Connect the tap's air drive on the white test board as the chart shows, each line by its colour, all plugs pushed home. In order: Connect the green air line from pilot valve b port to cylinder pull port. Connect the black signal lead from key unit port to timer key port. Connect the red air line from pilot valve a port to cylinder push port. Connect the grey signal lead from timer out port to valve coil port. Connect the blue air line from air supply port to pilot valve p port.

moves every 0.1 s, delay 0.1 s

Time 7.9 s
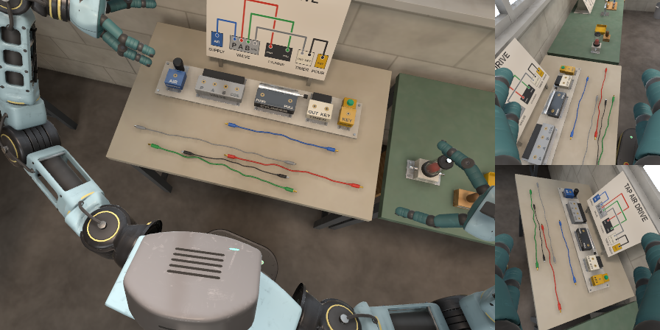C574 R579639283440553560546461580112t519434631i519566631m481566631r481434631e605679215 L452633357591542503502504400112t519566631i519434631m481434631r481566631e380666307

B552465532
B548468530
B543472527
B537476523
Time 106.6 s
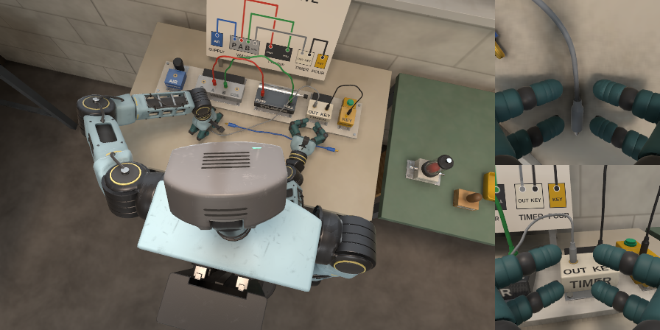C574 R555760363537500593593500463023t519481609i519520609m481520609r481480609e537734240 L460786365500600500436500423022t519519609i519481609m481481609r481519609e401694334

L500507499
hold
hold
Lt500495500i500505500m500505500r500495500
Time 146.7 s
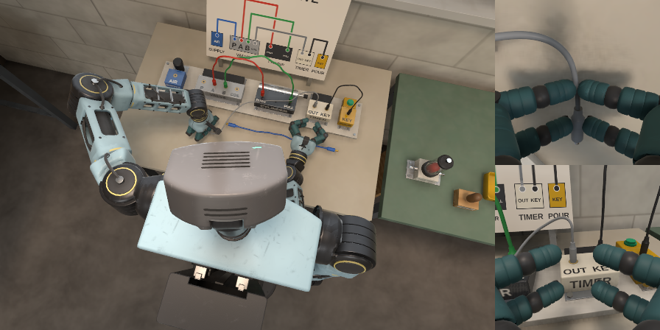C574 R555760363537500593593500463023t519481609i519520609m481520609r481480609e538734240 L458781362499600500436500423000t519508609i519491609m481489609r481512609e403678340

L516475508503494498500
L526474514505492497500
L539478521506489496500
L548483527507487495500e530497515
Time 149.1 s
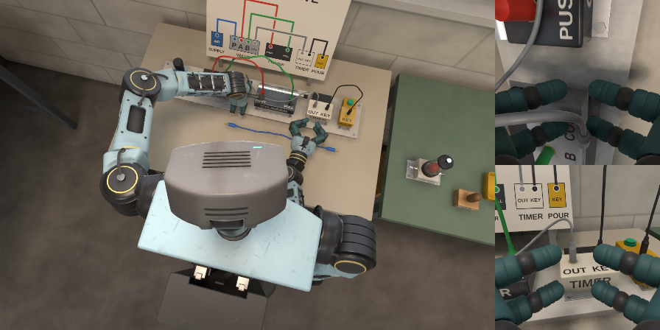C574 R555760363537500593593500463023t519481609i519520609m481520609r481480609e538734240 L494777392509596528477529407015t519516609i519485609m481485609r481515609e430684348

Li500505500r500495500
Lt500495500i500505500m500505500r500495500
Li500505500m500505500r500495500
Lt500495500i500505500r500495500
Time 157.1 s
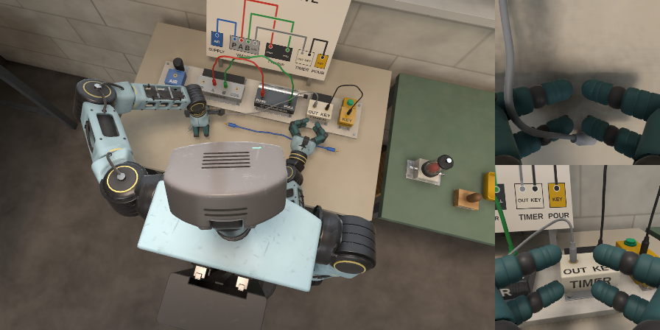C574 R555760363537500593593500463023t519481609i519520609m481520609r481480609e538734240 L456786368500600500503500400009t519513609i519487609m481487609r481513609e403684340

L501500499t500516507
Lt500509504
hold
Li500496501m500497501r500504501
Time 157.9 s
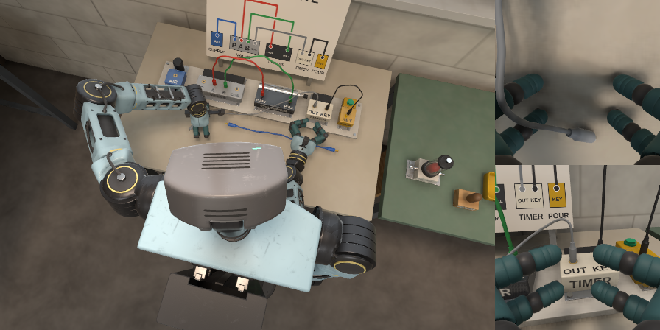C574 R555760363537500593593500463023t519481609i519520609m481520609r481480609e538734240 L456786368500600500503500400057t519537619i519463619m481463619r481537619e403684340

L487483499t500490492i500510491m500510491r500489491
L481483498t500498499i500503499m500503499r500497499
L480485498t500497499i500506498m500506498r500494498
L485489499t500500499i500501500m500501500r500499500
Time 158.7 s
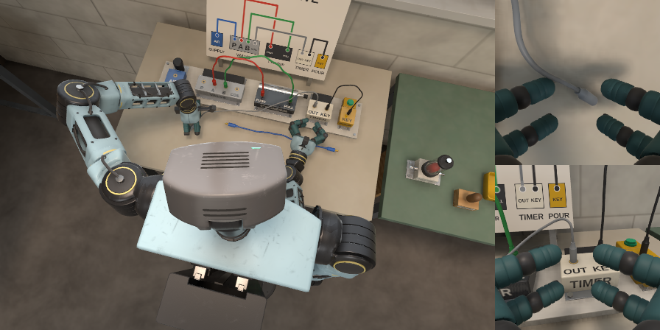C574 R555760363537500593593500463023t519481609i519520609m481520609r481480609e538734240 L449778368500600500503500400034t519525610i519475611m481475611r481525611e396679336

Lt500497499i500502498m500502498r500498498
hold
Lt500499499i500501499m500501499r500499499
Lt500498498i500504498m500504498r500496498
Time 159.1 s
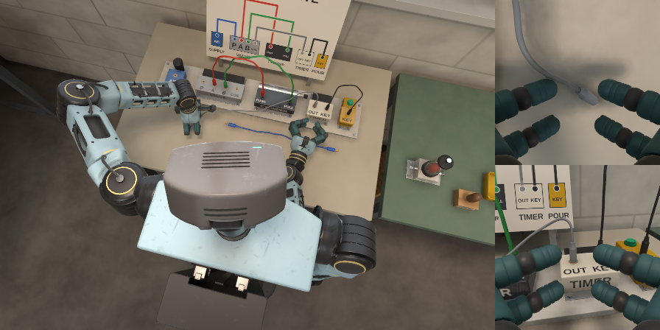C574 R555760363537500593593500463023t519481609i519520609m481520609r481480609e538734240 L449778368500600500503500400029t519523609i519477609m481477609r481523609e396679336

Lt500497500i500504500m500504500r500496500
Lt500499499i500502499m500502499r500498499
Lt500498501i500501501m500501501r500499501
Lt500499500i500502500m500502500r500498500
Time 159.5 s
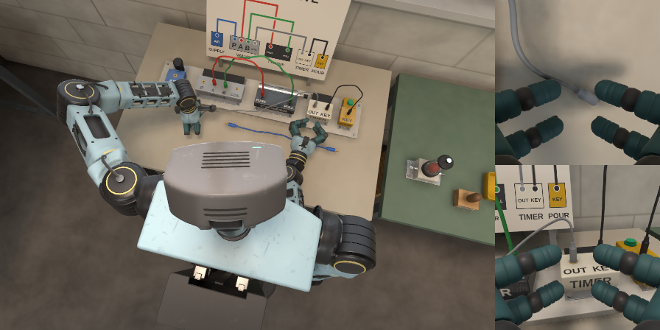C574 R555760363537500593593500463023t519481609i519520609m481520609r481480609e538734240 L449778368500600500503500400024t519520608i519480608m481480608r481520608e396679336

Lt500501501i500499501m500499501r500501501
Lt500499499i500503499m500503499r500497499
Lt500499501i500500501m500500501r500500501
Lt500499500
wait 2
L500499499500497500500
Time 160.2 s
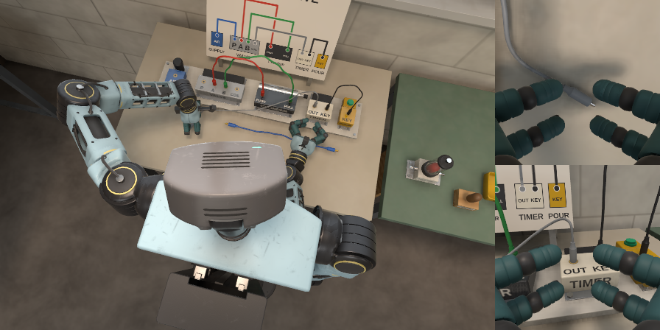C574 R555760363537500593593500463023t519481609i519520609m481520609r481480609e538734240 L449778368500600500503500400022t519519609i519481609m481481609r481519609e396679336

L500499500500494500500
L500499501500489500500
L500500502500486500500
L500500502500482500500
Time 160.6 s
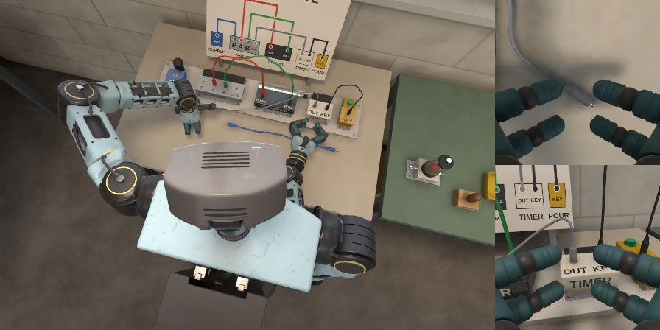C574 R555760363537500593593500463023t519481609i519520609m481520609r481480609e538734240 L449778368500600500510500401022t519519609i519481609m481481609r481519609e396679336

L500500501500480500500
L500499501501478500500
L500499501501477500500e501499501
L500499502501477500500
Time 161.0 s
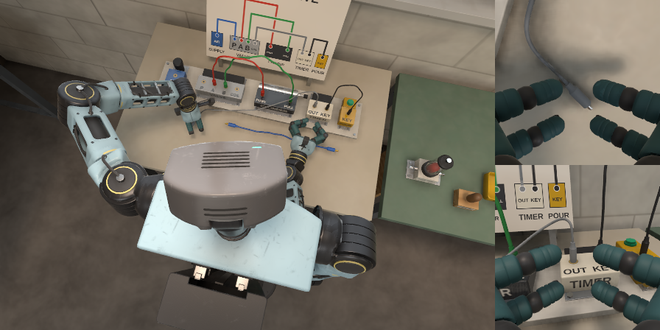C574 R555760363537500593593500463023t519481609i519520609m481520609r481480609e538734240 L449778369500600500532500405022t519519609i519481609m481481609r481519609e396679336

L501499502500477500500
L501500501500477500500
L500500501500477500500
L500499501500477500500
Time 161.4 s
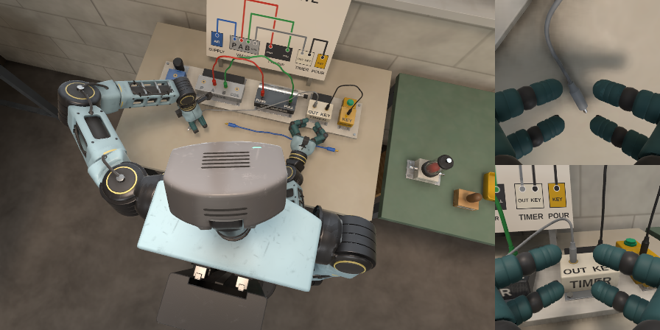C574 R555760363537500593593500463023t519481609i519520609m481520609r481480609e538734240 L449778370500600500556500417022t519519609i519481609m481481609r481519609e396679336

L500499502500478500500
L500499502500480500500
L500500502500482500500
L500499501501485500500
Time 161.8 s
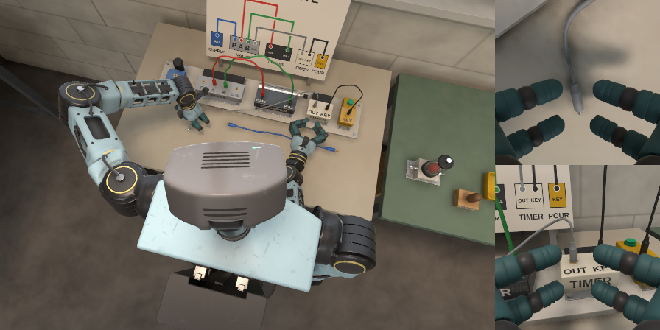C574 R555760363537500593593500463023t519481609i519520609m481520609r481480609e538734240 L448778371500600500574500433022t519519609i519481609m481481609r481519609e396680336

L500499501501488500500
hold
hold
hold
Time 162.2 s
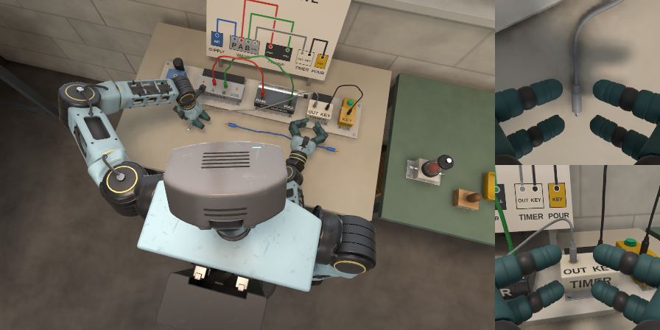C574 R555760363537500593593500463023t519481609i519520609m481520609r481480609e538734240 L448778372500600500582500443022t519519609i519481609m481481609r481519609e396681336

hold
L501505499500499500500
L500512499
L500517499499498501500e509506505
L500519500e510507505
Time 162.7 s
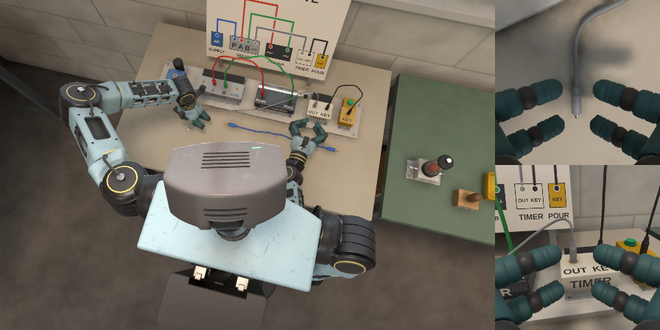C574 R555760363537500593593500463023t519481609i519520609m481520609r481480609e538734240 L448780372500600500583500444022t519519609i519481609m481481609r481519609e396681336

L500518500e510507505
L501516499
L500513499501499500500
L501510499
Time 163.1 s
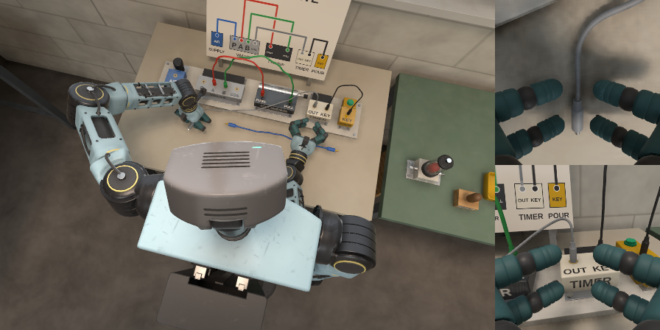C574 R555760363537500593593500463023t519481609i519520609m481520609r481480609e538734240 L448786372499600499583500445022t519519609i519481609m481481609r481519609e399684337

L500506499
hold
Lt500495500i500505500m500505500r500495500
hold
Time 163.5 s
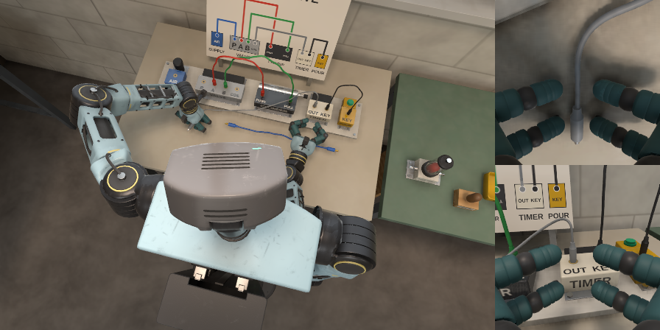C574 R555760363537500593593500463023t519481609i519520609m481520609r481480609e538734240 L448788372499600500584500445022t519519609i519481609m481481609r481519609e400685337

Li500505500m500505500r500495500
Lt500496500i500505500m500505500r500495500
Lt500496501i500504501m500504501r500496501
Lt500496501i500504501m500504501r500496501
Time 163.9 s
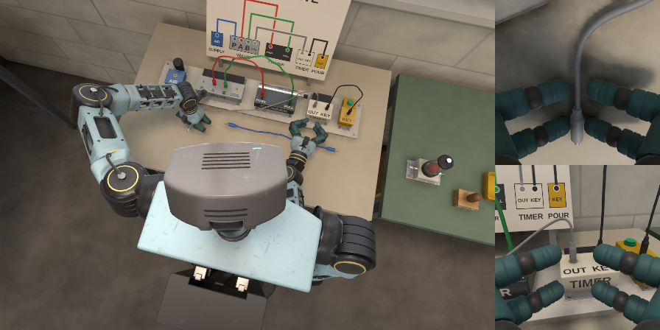C574 R555760363537500593593500463023t519481609i519520609m481520609r481480609e538734240 L448788372499600500584500445011t519514608i519487608m481487608r481513608e400685337

Lt500496501i500504501m500499501r500501501
Lt500495500i500505500
Lt500495500i500505500
Lt500495500i500505500m500499500
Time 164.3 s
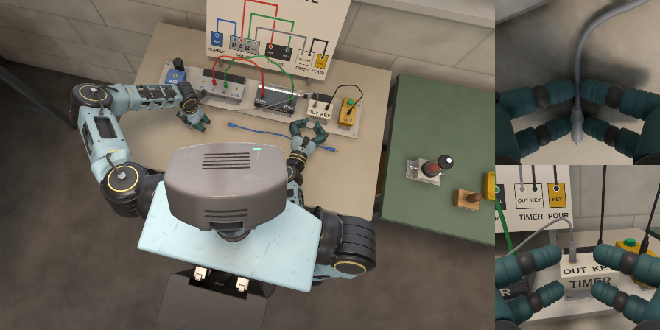C574 R555760363537500593593500463023t519481609i519520609m481520609r481480609e538734240 L448788372499600500584500445001t519508609i519491609m481487609r481512609e400685337

Lt500499500i500501500m500501500r500499500
Lt500498498i500504497m500504498r500496498
Lt500497497i500505496m500506497r500494497
Lt500497498i500505497
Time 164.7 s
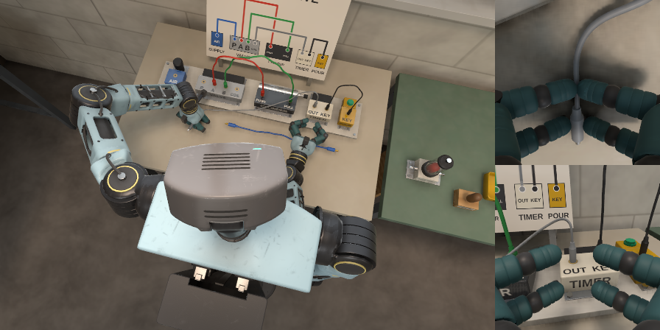C574 R555760363537500593593500463023t519481609i519520609m481520609r481480609e538734240 L448788372500600500584500445000t519507609i519492609m481487609r481512609e400685337

L500500498r500496498
L500496498
L500492498
L500487499
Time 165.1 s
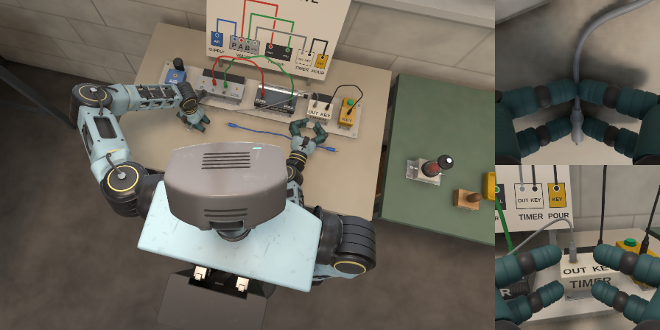C574 R555760363537500593593500463023t519481609i519520609m481520609r481480609e538734240 L448788372500600500584500445000t519507609i519492609m481488609r481511609e400685337

L501484499
L501482499
L501484499
hold
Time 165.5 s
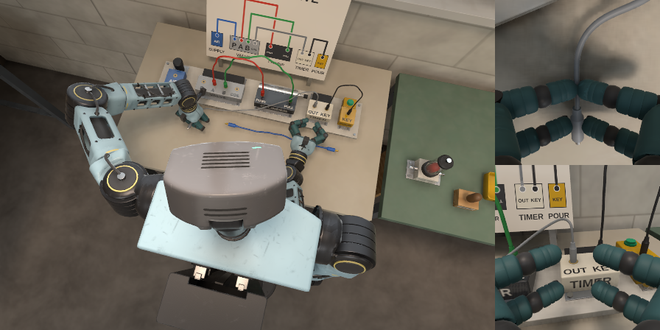C574 R555760363537500593593500463023t519481609i519520609m481520609r481480609e538734240 L448784372500600500584500445000t519507609i519492609m481488609r481512609e398683337

hold
hold
hold
L501491500501504500500
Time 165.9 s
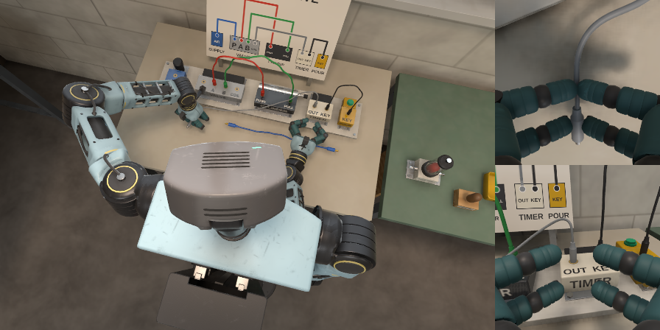C574 R555760363537500593593500463023t519481609i519520609m481520609r481480609e538734240 L448781372500600500584500445000t519507609i519492609m481488609r481512609e397682336

L501484501502508500500
L502478504503512501500
L503477507504516501500
L505480511504519502500e501489503
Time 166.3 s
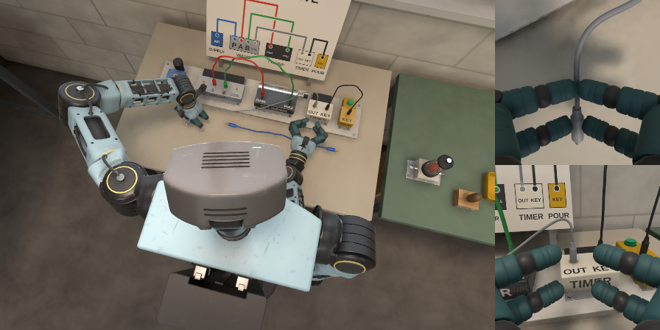C574 R555760363537500593593500463023t519481609i519520609m481520609r481480609e538734240 L448777373499600502579502438000t519507609i519492609m481488609r481512609e396680336

L505483515505522502500e503490504
L506487517506523502500e505492505
L506490518506524502500
L506493518506524502500
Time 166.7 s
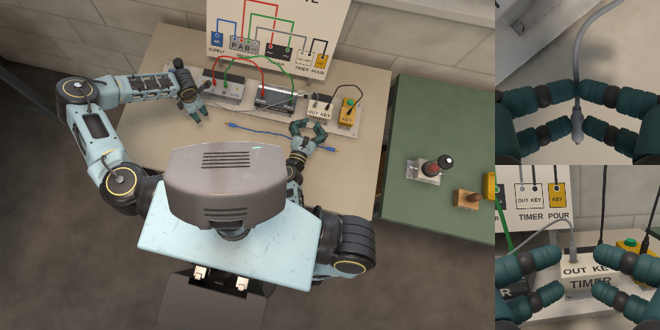C574 R555760363537500593593500463023t519481609i519520609m481520609r481480609e538734240 L450772378499600508561507421000t519507609i519492609m481488609r481512609e396677337

L506496519506524502500
L506498519506524502500
L506499519507524502500
L506499518507524501500
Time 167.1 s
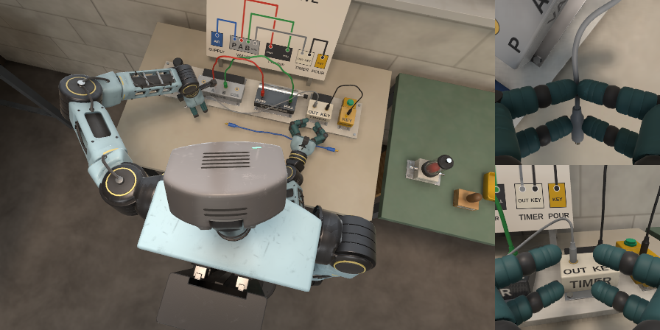C574 R555760363537500593593500463023t519481609i519520609m481520609r481480609e538734240 L452771385500599514538514409000t519507609i519492609m481488609r481512609e398677338

L506500518507524501500
L505501518506524501500
L505502518506524502500e508499505
L505503517506524502500
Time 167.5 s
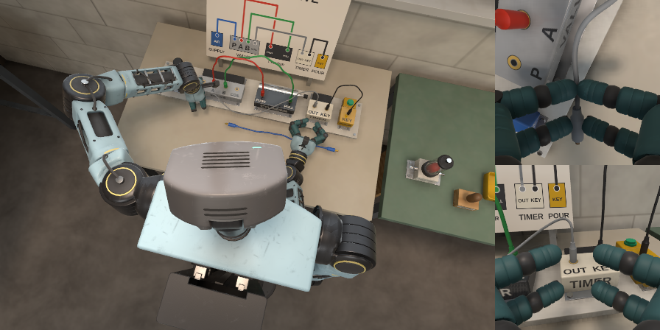C574 R555760363537500593593500463023t519481609i519520609m481520609r481480609e538734240 L453771391503598521512520403000t519507609i519492609m481488609r481512609e400677339

L505503517507523502500
L505504515506521501500
L504505513505518501500
L504506512504513501500
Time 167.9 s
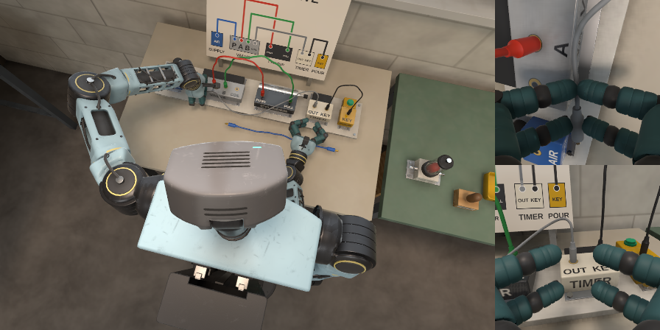C574 R555760363537500593593500463023t519481609i519520609m481520609r481480609e538734240 L455772397508596526487527404000t519507609i519492609m481488609r481512609e402677340

L503507511503508501500
L503505508
L502503504501502500500
hold
